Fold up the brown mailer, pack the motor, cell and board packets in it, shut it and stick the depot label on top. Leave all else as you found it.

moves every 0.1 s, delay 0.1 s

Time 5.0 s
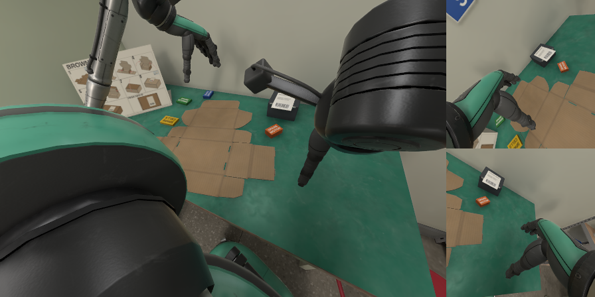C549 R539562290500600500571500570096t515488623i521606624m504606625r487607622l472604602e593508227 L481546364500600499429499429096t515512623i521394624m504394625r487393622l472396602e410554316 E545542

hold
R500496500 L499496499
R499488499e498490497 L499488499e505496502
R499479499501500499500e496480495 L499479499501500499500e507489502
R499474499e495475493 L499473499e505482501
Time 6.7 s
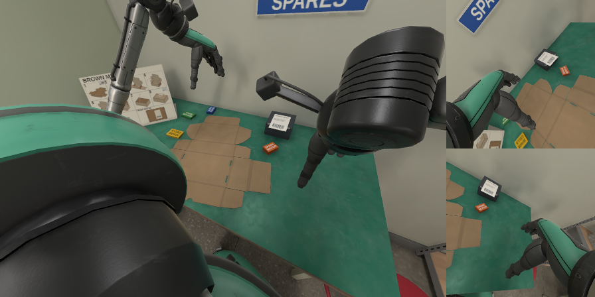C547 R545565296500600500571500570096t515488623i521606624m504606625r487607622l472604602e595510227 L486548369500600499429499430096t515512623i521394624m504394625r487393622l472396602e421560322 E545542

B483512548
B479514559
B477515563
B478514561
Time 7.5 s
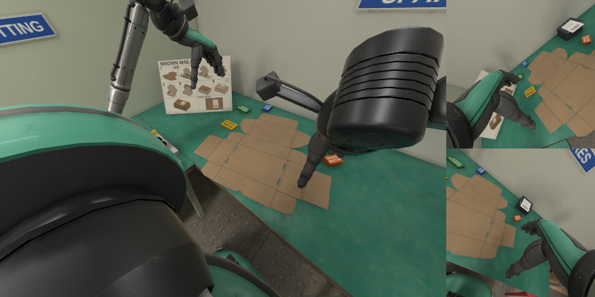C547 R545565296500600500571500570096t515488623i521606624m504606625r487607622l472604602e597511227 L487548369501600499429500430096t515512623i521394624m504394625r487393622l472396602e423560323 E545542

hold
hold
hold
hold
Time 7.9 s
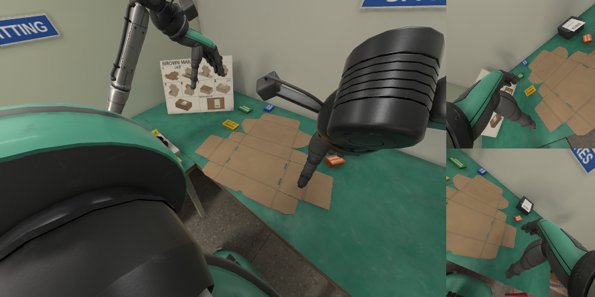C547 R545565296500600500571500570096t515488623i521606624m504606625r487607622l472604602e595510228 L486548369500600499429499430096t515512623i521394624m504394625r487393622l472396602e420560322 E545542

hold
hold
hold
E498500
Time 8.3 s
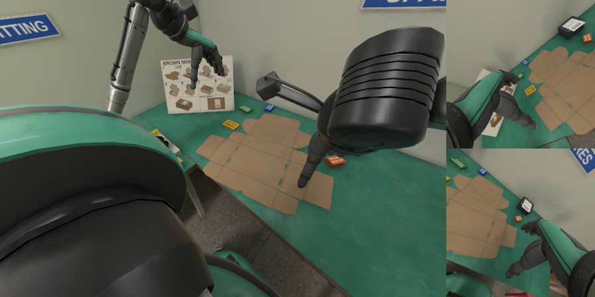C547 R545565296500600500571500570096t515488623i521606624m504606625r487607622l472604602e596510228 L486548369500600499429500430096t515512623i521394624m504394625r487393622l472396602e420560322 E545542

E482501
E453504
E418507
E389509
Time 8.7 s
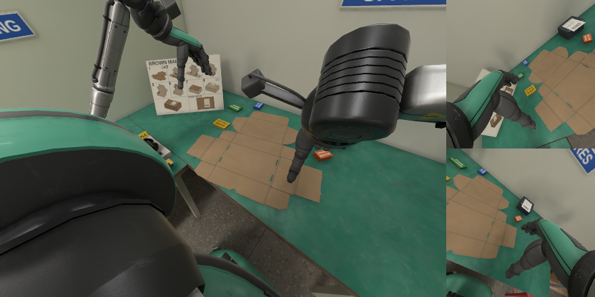C548 R537564300500600500563500577096t515488623i521606624m504606625r487607622l472604602e595510238 L471548367500600499437500423096t515512623i521394624m504394625r487393622l472396602e411560313 E539543

E375510
E379510
E400508
E435505
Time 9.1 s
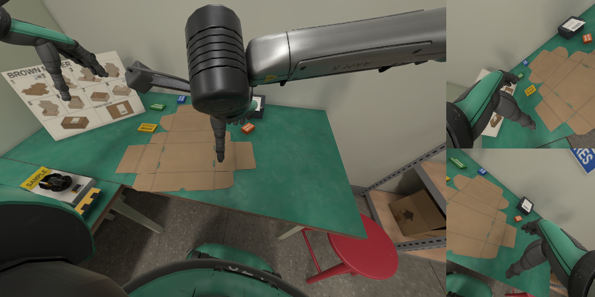C552 R497563309500600500518500598096t515488623i521606624m504606625r487607622l472604602e578509283 L407546335501600499482500402096t515512623i521394624m504394625r487393622l472396602e381558259 E510545

hold
hold
hold
hold
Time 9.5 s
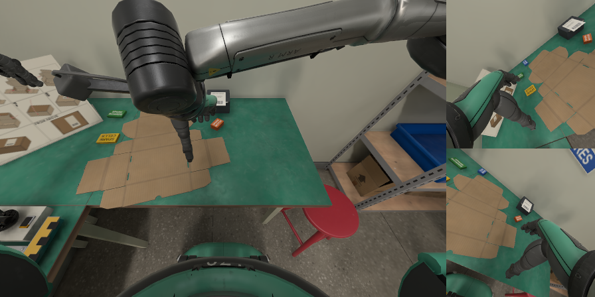C552 R484563308500600500501500600096t515488623i521606624m504606625r487607622l472604602e568508295 L391546319501600500499500400096t515512623i521394624m504394625r487393622l472396602e378558239 E500546

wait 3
R500500499499500500500
R498503496497501502500
R496506492493502504500
R493509488489502506500
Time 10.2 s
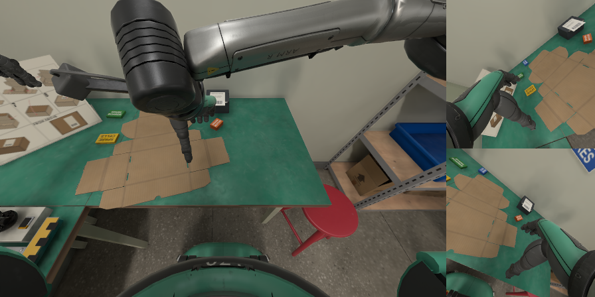C552 R484563307499600498502502600096t515488623i521606624m504606625r487607622l472604602e568509296 L391546318501600500499500400096t515512623i521394624m504394625r487393622l472396602e378558239 E500546

R491510484485504508500e503512504
R488511478480506511500e504513503
R485511473475507513500e505516503
R483508469471509514500e505523504
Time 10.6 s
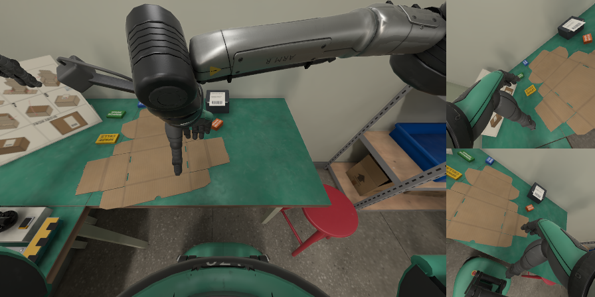C552 R479568299486596477506524597096t515488623i521606624m504606625r487607622l472604602e569514297 L391546319501600500499500400096t515512623i521394624m504394625r487393622l472396602e378558239 E500546

R480502466467511515500e505527504
R478496465463514516500e506530503
R476488466459517517500e507533501
R475479470455519517500e508536499
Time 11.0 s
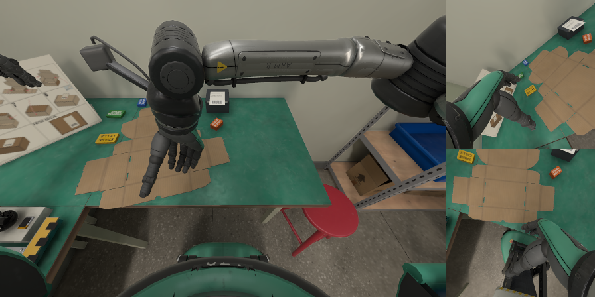C552 R469568283459570441510568573096t515488623i521606624m504606625r487607622l472604602e571525299 L391546318501600500499500400096t515512623i521394624m504394625r487393622l472396602e377558239 E500546

R475469477450521516500e508538498
R477461489445523514500e508541495
R480456504441525512500e509542492
R484453521438526510500e510542489
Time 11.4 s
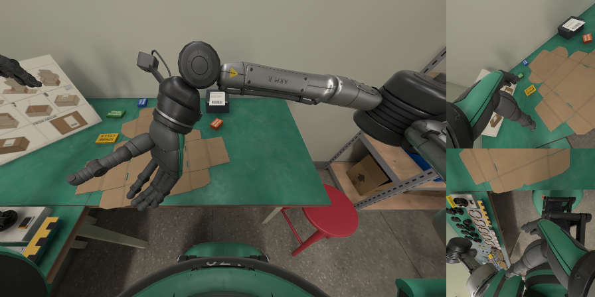C552 R457554273428506431502600506096t515488623i521606624m504606625r487607622l472604602e575541298 L391546318501600500499500400096t515512623i521394624m504394625r487393622l472396602e378558239 E500546

R490457539435525509500e510544486
R496463558432525509500e509543482
R502473579430527509500e509541480
R509487595431529509500e507536481
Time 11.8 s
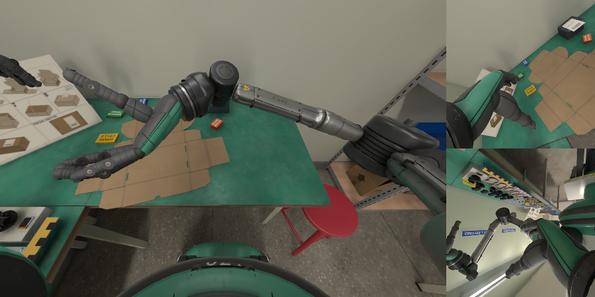C552 R452533291414451487476562426096t515488623i521606624m504606625r487607622l472604602e578558292 L391546318501600500499500400096t515512623i521394624m504394625r487393622l472396602e378558239 E500546

R514502599437530508500e504529484
R518514594446529506500e501521487
R522523585453528503500
R524529573459527500500
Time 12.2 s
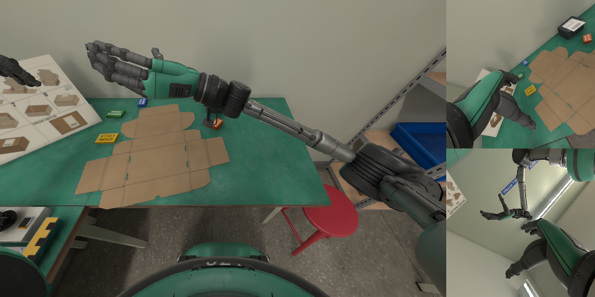C552 R458533334432467565438480424096t515488623i521606624m504606625r487607622l472604602e580569286 L391546318501600500499500400096t515512623i521394624m504394625r487393622l472396602e377558239 E500546

R525532562464526498500
R526534551467525496500e494506498
R528535541469523495500e493504499
R528536531471520493500e494502500
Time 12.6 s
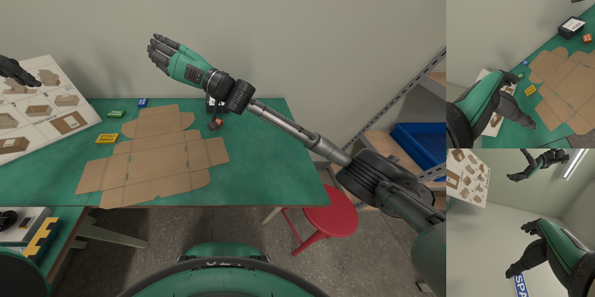C552 R470548363463514592417452474096t515488623i521606624m504606625r487607622l472604602e579572285 L391546318501600500499500400096t515512623i521394624m504394625r487393622l472396602e377558239 E500546

R528537522472518493500e494501501
R527537513473517493500e494502502
R525535506475515493500e495501502
R524532500476513493500e495500502
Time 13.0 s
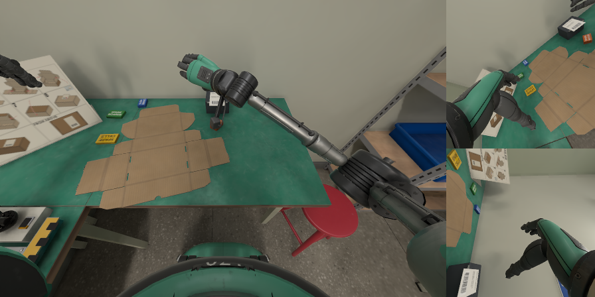C552 R483566373491554583411458518096t515488623i521606624m504606625r487607622l472604602e576573285 L391546318501600500499500400096t515512623i521394624m504394625r487393622l472396602e377558239 E500546

R522529495477511493500e495500501
R520526492479509493500e496500501
R517522490481507494500e497500501
R515518489484506495500e497500501
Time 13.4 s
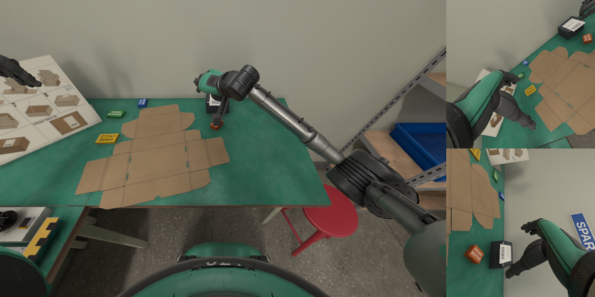C552 R494580371510579560413477544096t515488623i521606624m504606625r487607622l472604602e575573285 L391546318501600500499500400096t515512623i521394624m504394625r487393622l472396602e377558239 E500546

R513515488486505495500e498500501
R511512489488504496500e498499501
R509508491490504497500e498499501
R506505493493503497500e498500501
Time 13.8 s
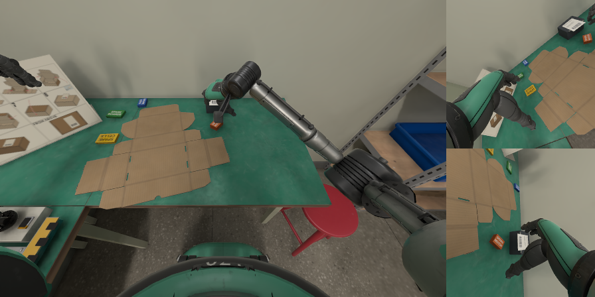C552 R500588365520589541416494554096t515488623i521606624m504606625r487607622l472604602e574573286 L391546318501600500499500400096t515512623i521394624m504394625r487393622l472396602e377558239 E500546

R503503496496501498500
R501501498
hold
R501500500
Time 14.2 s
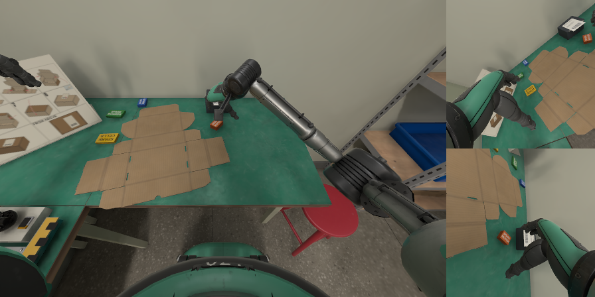C552 R502589363523591534417500556096t515488623i521606624m504606625r487607622l472604602e573573286 L391546318501600500499500400096t515512623i521394624m504394625r487393622l472396602e377558239 E500546

hold
hold
R497504506t500506501i500494501m500494500r500494500l500496502
R493510517t500511501i500489501m500488500r500488500l500491504
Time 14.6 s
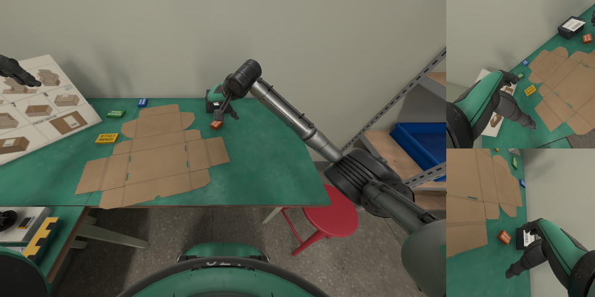C552 R502589363523591534417500556096t515488623i521605624m504606625r487607622l472604602e573573286 L391546318501600500499500400096t515512623i521394624m504394625r487393622l472396602e377558239 E500546

R491515524t500511501i500488501m500488500r500488500
R490516526t500512500i500488500m500488500r500488500
R490516525500500500500t500504500i500499500m500499500r500494500l501495503
R490516525t500515500i500494500m500497500r500495500l501494503
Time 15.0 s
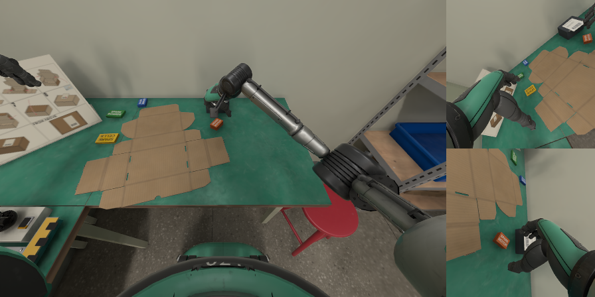C552 R498596373523591533417500556073t515503624i521590626m504591625r488591622l472596606e567572288 L391546318501600500499500400096t515512623i521394624m504394625r487393622l472396602e377558239 E500546

R491519522t500504500i500497500m500496500r500497500l501494503
R493523518t500508500i500496500m500497500l500496501
R496527512t501518498i500490499m500492499
R498529505t500499500i500500499m500499500r500499500
